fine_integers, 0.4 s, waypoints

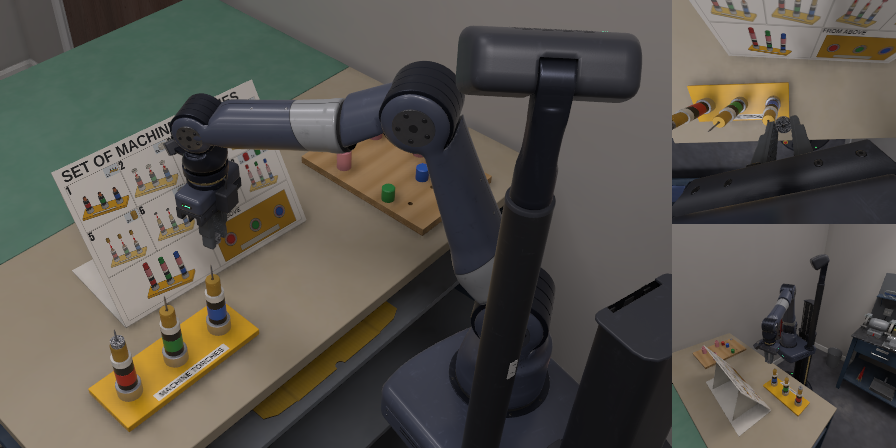R 438 312 203, 1 0 -100, 48 -88 1, 21. Base. Camera -514 693 1147, 62 -40 -67, -54 -84 0
43773,31188,20312,30405,7738,79,2086,0,0,0

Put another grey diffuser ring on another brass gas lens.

40140,40084,19983,29999,9434,123,0,3,-10,1
